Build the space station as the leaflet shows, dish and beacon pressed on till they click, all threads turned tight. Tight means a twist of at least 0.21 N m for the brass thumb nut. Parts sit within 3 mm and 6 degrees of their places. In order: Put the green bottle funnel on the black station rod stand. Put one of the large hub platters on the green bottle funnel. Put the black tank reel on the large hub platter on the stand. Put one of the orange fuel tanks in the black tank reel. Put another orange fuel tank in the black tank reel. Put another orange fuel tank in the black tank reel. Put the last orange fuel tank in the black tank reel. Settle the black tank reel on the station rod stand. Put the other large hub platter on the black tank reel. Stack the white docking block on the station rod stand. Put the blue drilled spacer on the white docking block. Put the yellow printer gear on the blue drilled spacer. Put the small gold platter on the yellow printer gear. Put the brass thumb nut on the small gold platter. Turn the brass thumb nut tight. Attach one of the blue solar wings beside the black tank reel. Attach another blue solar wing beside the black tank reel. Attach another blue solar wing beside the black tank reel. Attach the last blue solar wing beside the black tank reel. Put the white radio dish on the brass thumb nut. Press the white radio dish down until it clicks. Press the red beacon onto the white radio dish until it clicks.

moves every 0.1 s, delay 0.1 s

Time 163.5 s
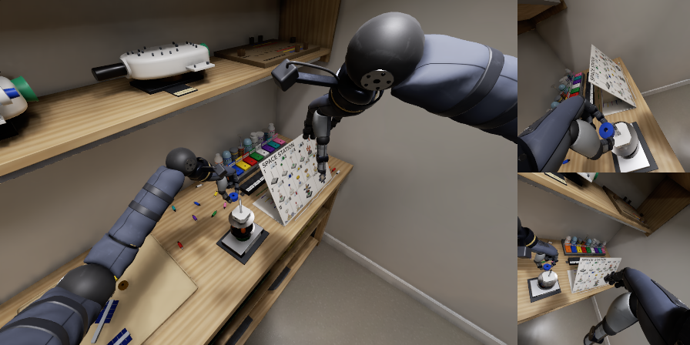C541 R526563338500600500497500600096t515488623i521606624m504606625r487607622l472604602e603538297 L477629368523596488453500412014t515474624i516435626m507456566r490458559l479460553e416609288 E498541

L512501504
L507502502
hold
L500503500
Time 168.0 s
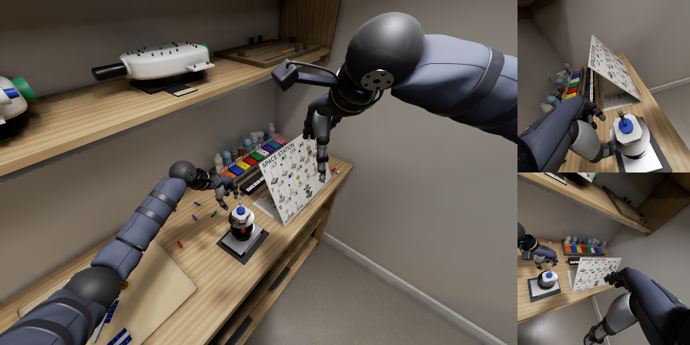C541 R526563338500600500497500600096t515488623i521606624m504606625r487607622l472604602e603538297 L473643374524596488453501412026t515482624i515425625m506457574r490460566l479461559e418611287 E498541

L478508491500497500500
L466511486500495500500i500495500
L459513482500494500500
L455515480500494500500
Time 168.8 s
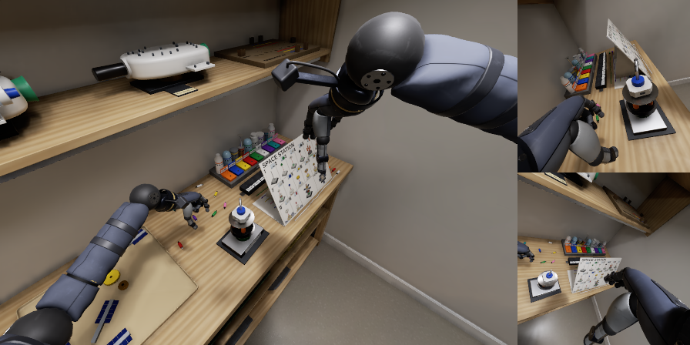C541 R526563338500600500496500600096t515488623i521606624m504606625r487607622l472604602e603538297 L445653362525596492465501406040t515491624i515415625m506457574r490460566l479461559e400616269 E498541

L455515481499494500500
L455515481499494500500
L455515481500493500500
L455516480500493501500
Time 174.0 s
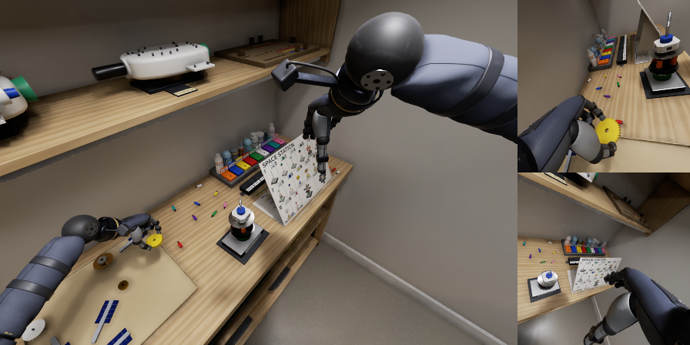C541 R526563338500600500497500600096t515488623i521606624m504606625r487607622l472604602e603538297 L410659347525597495481500402027t515483624i516427625m506455563r490458556l478458551e383612246 E498541

L542476518500507499500
L543476518500506499500
L543477518500506500500
L543477518501507500500
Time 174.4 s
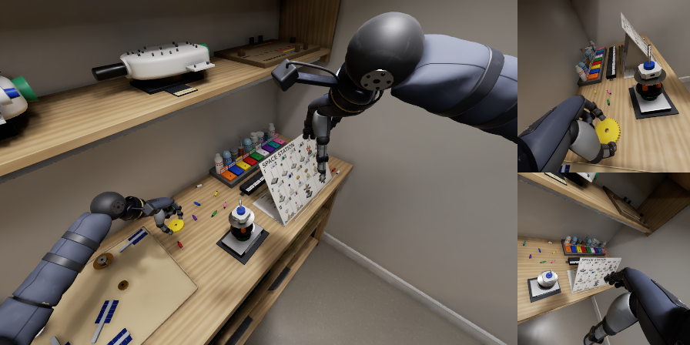C541 R526563338500600500497500600096t515488623i521606624m504606625r487607622l472604602e603538297 L431648355525597492471500404027t515483624i516427625m506455563r490458556l478458551e389613259 E498541

L543477518501506500500
L543477517500506500500
L542477516500506500500
L540479515500506500500
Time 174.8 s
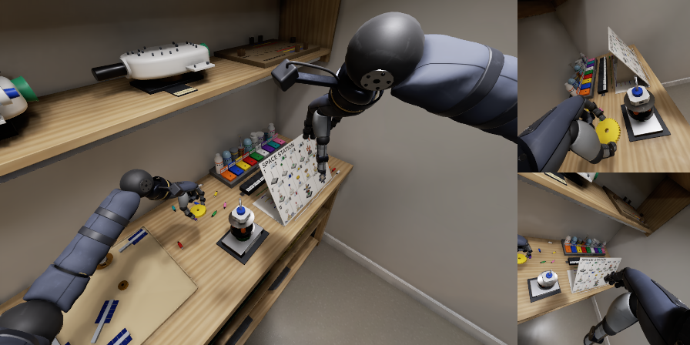C541 R526563338500600500497500600096t515488623i521606624m504606625r487607622l472604602e603538297 L449638363524597490461500408027t515483624i516427625m506455563r490458556l478458551e398612272 E498541

L538482513500505500500
L535485511500504500500
L531488509500504500500
L527491506
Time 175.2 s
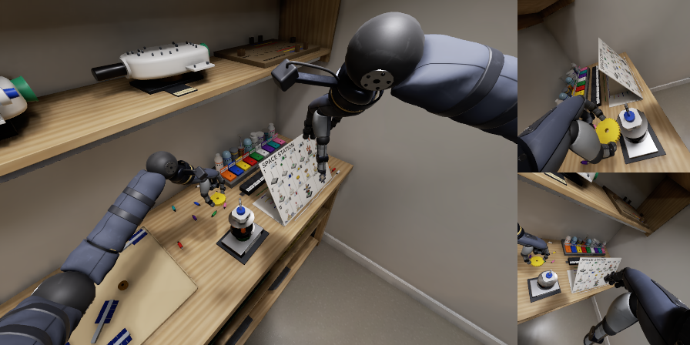C541 R526563338500600500497500600096t515488623i521606624m504606625r487607622l472604602e603538297 L465630368523597488455500411027t515483624i516427625m506455563r490458556l478458551e408609284 E498541

L522495503501501499500
L513498501501501499500
hold
L500499500500500500500
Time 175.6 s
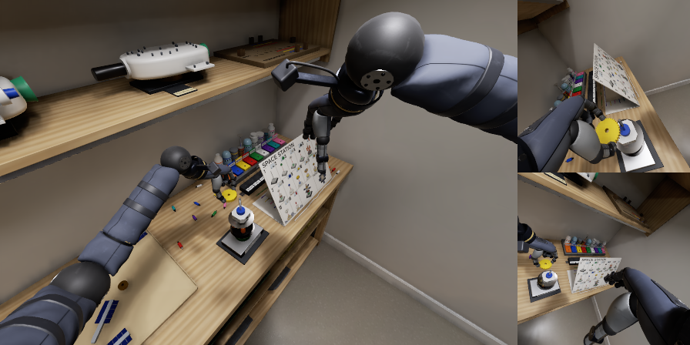C541 R526563338500600500497500600096t515488623i521606624m504606625r487607622l472604602e603538297 L473629370523597488453501412027t515483624i516427625m506455563r490458556l478458551e414608288 E498541

hold
hold
L500500500
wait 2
L509501499t502487498i500510498r500499500
L518501499
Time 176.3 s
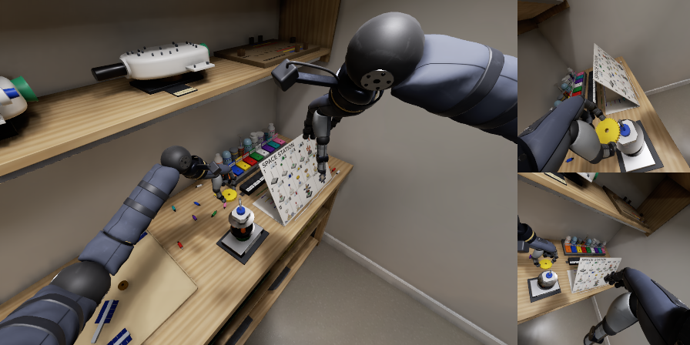C541 R526563338500600500497500600096t515488623i521606624m504606625r487607622l472604602e603538297 L473629370523597488453501412027t515483624i516427625m506455563r490458556l478458551e414608288 E498541

L521501499
L518501500
L511501500
L503501500
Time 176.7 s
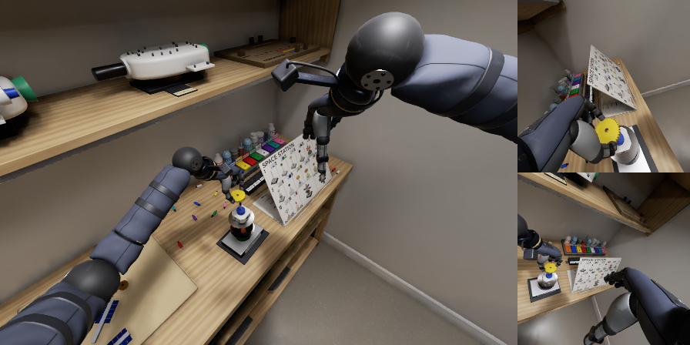C541 R526563338500600500497500600096t515488623i521606624m504606625r487607622l472604602e603538297 L480629370523597488453501412027t516483624i514426625m506455563r490457556l478458551e418608289 E498541

L500503499499500500500
L499506499
L500506499
L500505500
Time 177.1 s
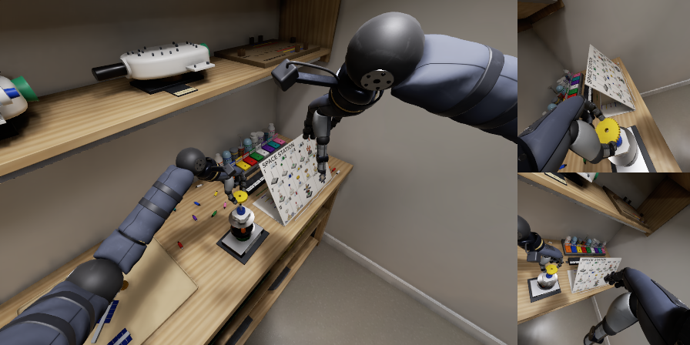C541 R526563338500600500497500600096t515488623i521606624m504606625r487607622l472604602e604538297 L481631370523597488453500412027t516483624i514426625m506455563r490457556l478458551e419608290 E498541

L500503500
Lt500488498i502511498
hold
hold
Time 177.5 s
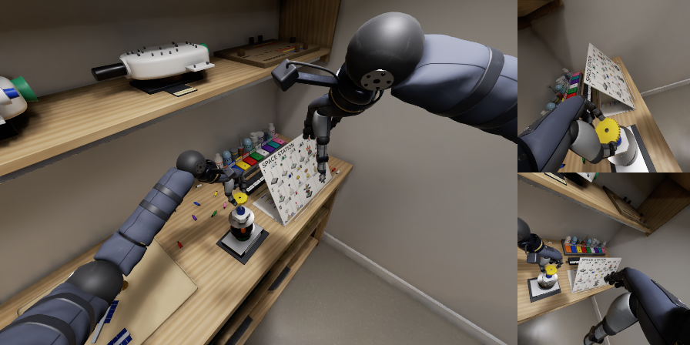C541 R526563338500600500497500600096t515488623i521606624m504606625r487607622l472604602e603538297 L481632370523597487453500412027t516483624i514426625m506455563r490457556l478458551e419609289 E498541

L500505500
L500511500
L500515500
L500514500
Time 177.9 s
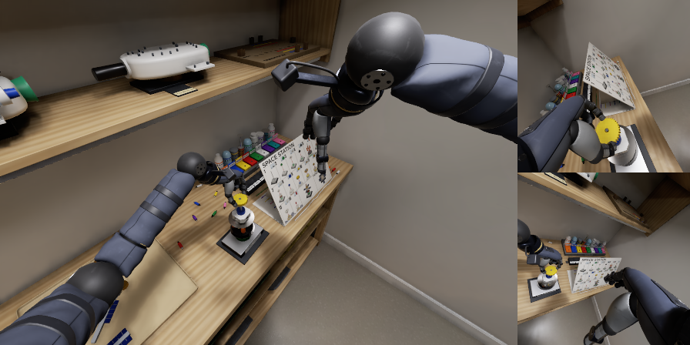C541 R526563338500600500497500600096t515488623i521606624m504606625r487607622l472604602e603538297 L481634370523597488453500412027t515483624i515426625m506455563r490457556l478458551e419610289 E498541

L500511500
L500507500
hold
hold
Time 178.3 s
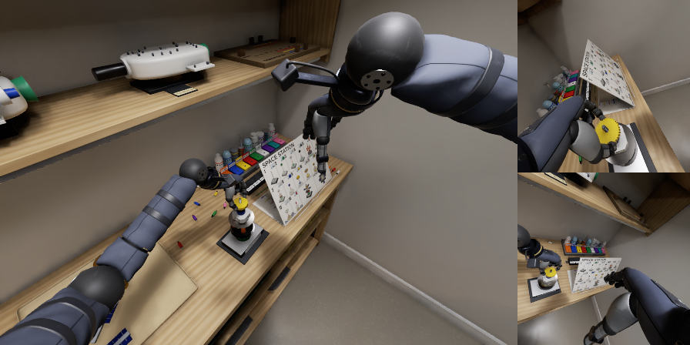C541 R526563338500600500497500600096t515488623i521606624m504606625r487607622l472604602e603538297 L481639370523597488453500412027t515483624i515427625m506455563r490457556l478458551e420611288 E498541

L500504500
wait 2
L499503500
L498502501
L498502500
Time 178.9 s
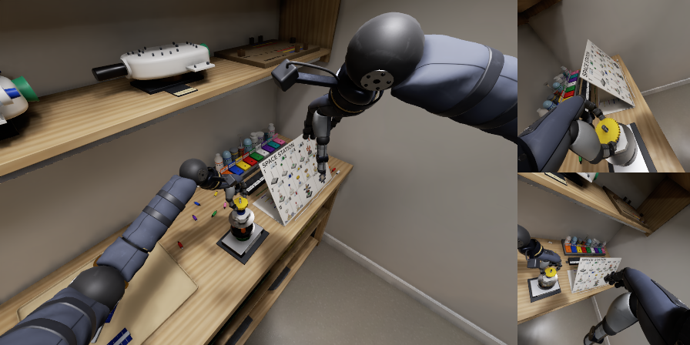C541 R526563338500600500497500600096t515488623i521606624m504606625r487607622l472604602e603538298 L481639370523597488453500412026t516483624i515427625m506455563r490457556l478458551e420611288 E498541

L498502499
L499502498
hold
L501500499
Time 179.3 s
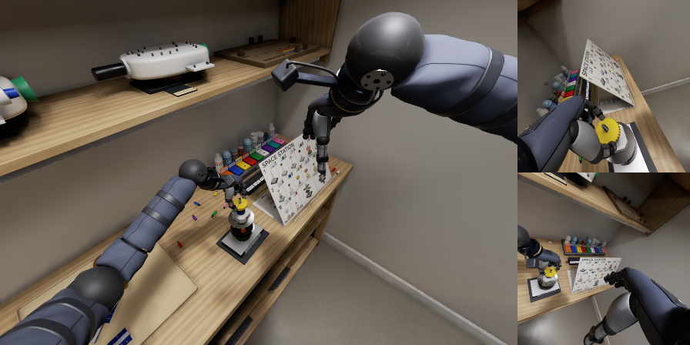C541 R526563338500600500497500600096t515488623i521606624m504606625r487607622l472604602e603538297 L481639370523597488453500412027t516483624i515426625m506455563r490457556l478458551e419611287 E498541

L502500499
L502500500
L501500502
L500499502
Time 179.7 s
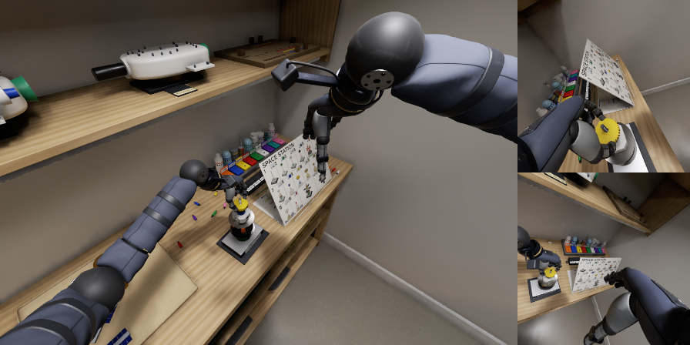C541 R526563338500600500497500600096t515488623i521606624m504606625r487607622l472604602e603538297 L482639369523597488453500412026t515482624i515426625m506455563r490457556l478458551e420611287 E498541

L499499502
hold
L498499501
L499500500
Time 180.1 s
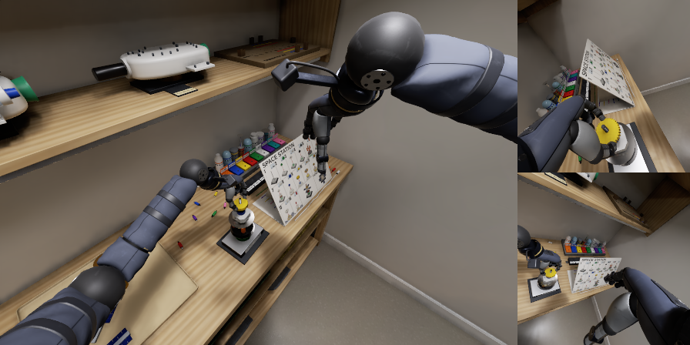C541 R526563338500600500497500600096t515488623i521606624m504606625r487607622l472604602e603538297 L481639370523597487453500412027t515483624i515427625m506455563r490457556l478458551e420611288 E498541

L500501499
hold
hold
hold
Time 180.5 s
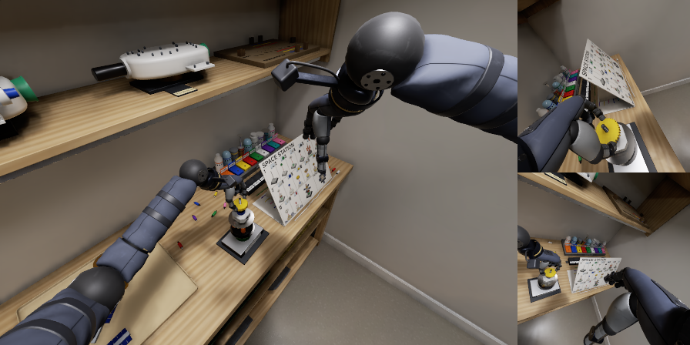C541 R526563338500600500497500600096t515488623i521606624m504606625r487607622l472604602e603538297 L481639370523597488453500412027t515483624i515427625m506455563r490457556l478458551e420611287 E498541

L500507500
L500513500
L500514500
L500511500t500491499i501508499
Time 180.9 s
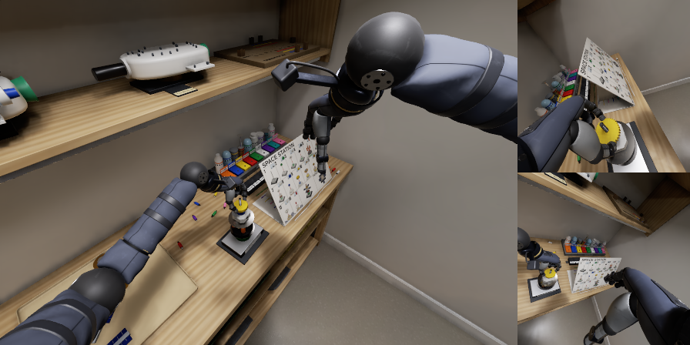C541 R526563338500600500497500600096t515488623i521606624m504606625r487607622l472604602e603538297 L481641370523597488453500412027t515483624i515427625m506455563r490457556l478458551e420612287 E498541

L500506500t500497500i500503500
Lt500501500i500499500
Lt500502500i500498500
Lt500503500i500497500
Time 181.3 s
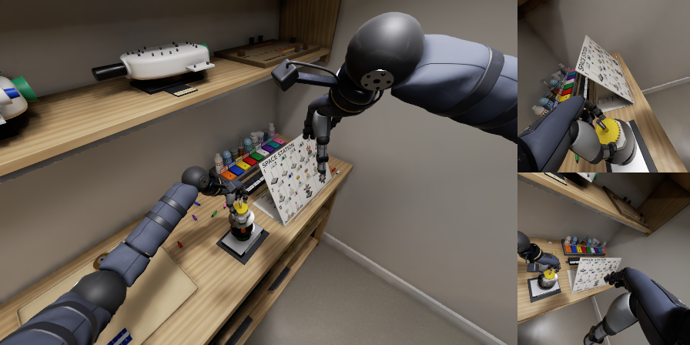C541 R526563338500600500497500600096t515488623i521606624m504606625r487607622l472604602e603538297 L481645370523597488453500412029t515484624i515425625m506455563r490457556l478458551e421613286 E498541

Lt500504500i500496500
Lt500506500i500492500m500501505r500502503l501502502
Li500493500m500502507r500501503l501503504
Li500495500m500502508r500502506l500502504
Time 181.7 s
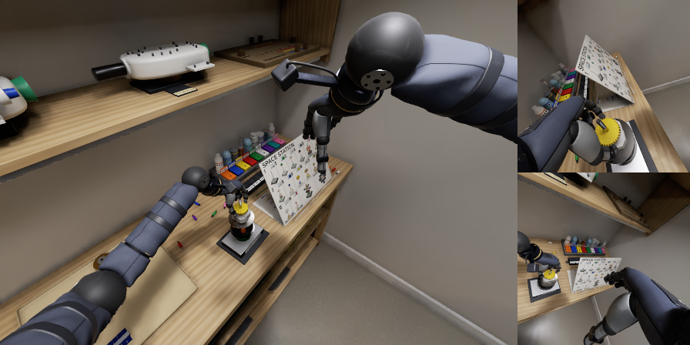C541 R526563338500600500497500600096t515488623i521606624m504606625r487607622l472604602e603538297 L481645370523597488453500412037t515489624i515419625m506456565r490458558l478459552e421613286 E498541

Lm500500506r500500504
Li500499500m500499504r500500503l500500502
Lm500499503r500500502
L500498500r500500502l501500502
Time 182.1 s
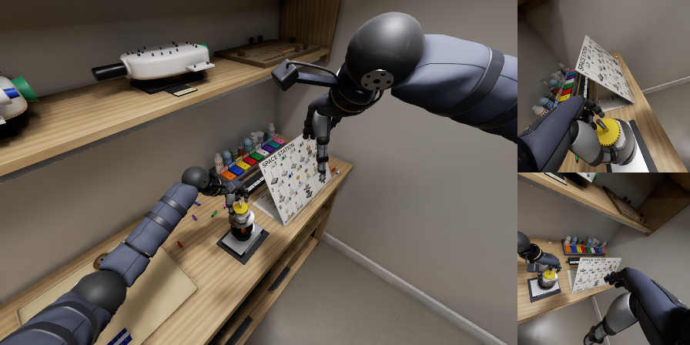C541 R526563338500600500497500600096t515488623i521606624m504606625r487607622l472604602e603538297 L481645370523597488453500412040t515491624i515416625m506457572r490459562l478460555e421613286 E498541

L500491500r500500502
L500484500r500500502l500500502
L500482500l500500502
L500485499r500501501
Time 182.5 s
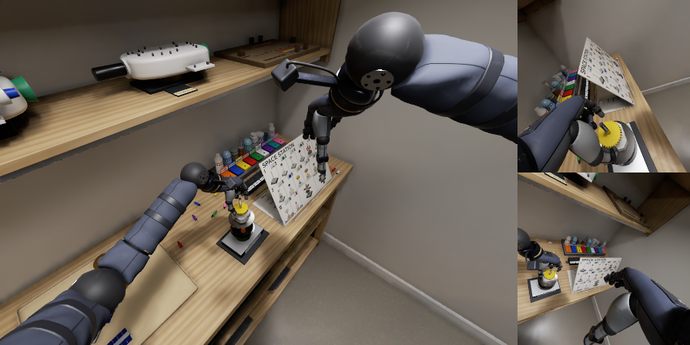C541 R526563338500600500497500600096t515488623i521606624m504606625r487607622l472604602e603538297 L481641370523597488453500412040t515491624i515416625m506457574r490459565l478460558e420612287 E498541

L500491499r500501501
L500497500
hold
hold
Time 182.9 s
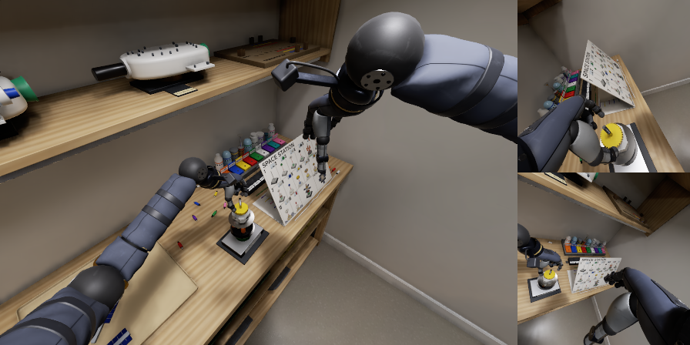C541 R526563338500600500497500600096t515488623i521606624m504606625r487607622l472604602e603538297 L481638370523597488453500412040t515491624i515416625m506457574r490460566l478460559e420611288 E498541

hold
Lt500502501i500496501
Lt500508501i500490501
Lt500515500i500484499
Lt500517499i500484498
Lt500513498i500489498
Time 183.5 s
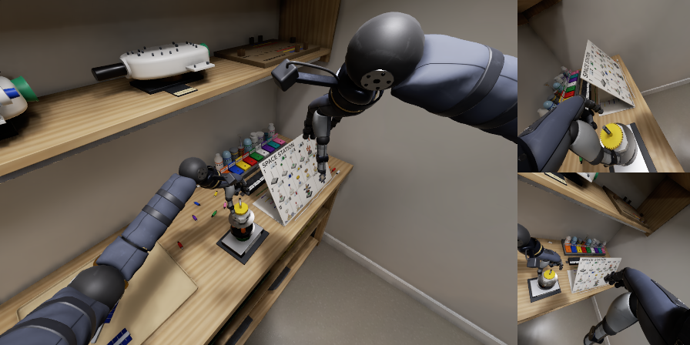C541 R526563338500600500497500600096t515488623i521606624m504606625r487607622l472604602e603538297 L481638370523597488453500412058t515503625i515402625m506457574r490460566l478460559e420611288 E498541

hold
hold
hold
L488504497500494500500t500496501i500504501
L474508494500487500500t500489501i500512501
